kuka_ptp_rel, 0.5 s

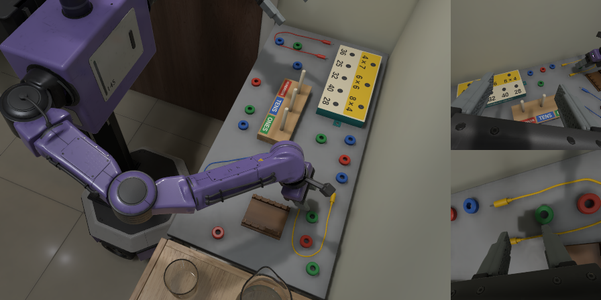R joints 78 20 95 65 50 75 29, 678 -66 60, 36 17 -92, -1 -98 -19, 48. L joints 151 104 54 139 56 69 -4, 482 302 334, 84 -25 -48, -38 -91 -18, 94. Torso joints 720. Camera 629 -547 974, -19 49 -85, 93 38 1

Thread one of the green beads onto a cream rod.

R: PTP_REL {A1 -0.08, A2 2.49, A3 -2.24, A4 2.45, A5 -4.59, A6 -6.37, A7 -2.97}
